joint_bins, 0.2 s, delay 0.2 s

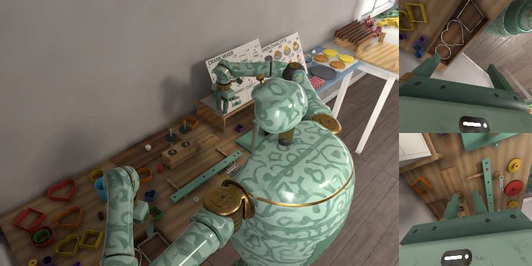R joints 109 40 -107 81 -109 101 100, 546 -266 1071, -1 1 -100, -100 5 1, 32. L joints 91 103 -69 137 -122 126 -70, 256 415 1118, 0 1 -100, -86 -50 0, 110. Torso joints 372. Base. Camera -271 621 1943, 56 -51 -65, -67 -74 0

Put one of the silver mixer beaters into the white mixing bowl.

124 95 130 94 130 133 127 74 128 128 128 127 128 128 128 255 128 128 128 128
